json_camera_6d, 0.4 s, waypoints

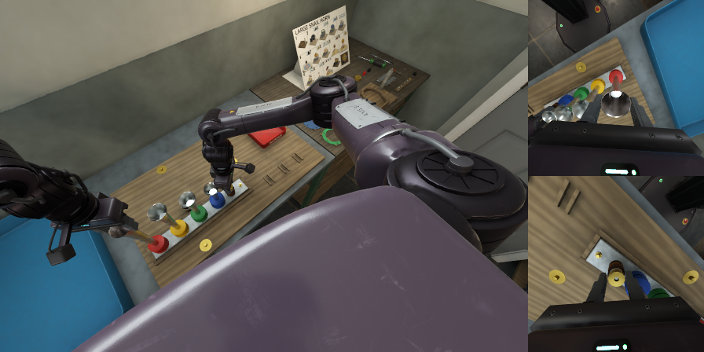R -129 37 734, -2 51 86, -9 86 -51, 34. L -354 128 493, 0 50 87, -99 13 -8, 49. Camera 752, 0 -50 -87
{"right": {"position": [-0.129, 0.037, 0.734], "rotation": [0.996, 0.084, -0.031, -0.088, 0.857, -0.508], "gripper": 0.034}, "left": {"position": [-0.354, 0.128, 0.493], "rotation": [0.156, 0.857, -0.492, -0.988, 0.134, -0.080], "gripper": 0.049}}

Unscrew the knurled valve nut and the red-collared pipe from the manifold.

{"right": {"position": [-0.130, 0.038, 0.733], "rotation": [0.877, -0.414, 0.243, 0.480, 0.761, -0.437], "gripper": 0.000}, "left": {"position": [-0.353, 0.128, 0.492], "rotation": [0.608, 0.688, -0.395, -0.794, 0.527, -0.304], "gripper": 0.039}}
